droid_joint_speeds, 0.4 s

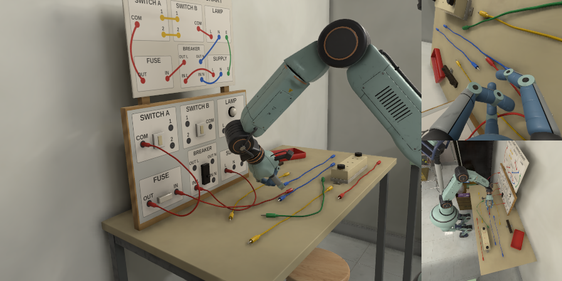R joints -11 18 106 131 -69 137, 435 -87 55, -7 -70 -71, 10 71 -70, 26, tips 0 28 102, 15 9 146, -15 9 146. Torso joints 92. Base. Camera -84 804 425, 65 -73 -21, -75 -66 -6

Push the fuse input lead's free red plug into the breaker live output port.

[0.01, 0.07, -0.03, 0.02, 0.00, 0.03, 0.82, 0.000, 0.000, 0.000, 0.000, 0.000, 0.000, 0.000, 0.000, 0.000, 0.000, 0.000, 0.000, 0.000]
